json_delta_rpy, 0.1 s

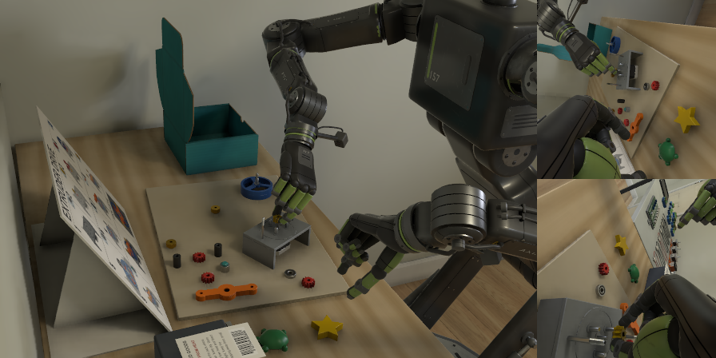R 448 35 895, 49 1 -87, -1 100 1, 5, tips 16 32 124, 16 61 126, 6 44 67, -10 41 60, -22 40 54. L 446 327 958, 53 -10 -84, 17 98 0, 25, tips 15 -19 124, 15 -74 125, 6 -44 75, -10 -40 66, -22 -39 60. Base. Camera 826 994 1529, -30 -83 -48, -95 32 5

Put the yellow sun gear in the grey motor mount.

{"right": {"position": {"x": -1.1, "y": -2.6, "z": -0.4}, "rotation": {"roll": 0.2, "pitch": -0.3, "yaw": -0.2}, "grip": 0.00}}
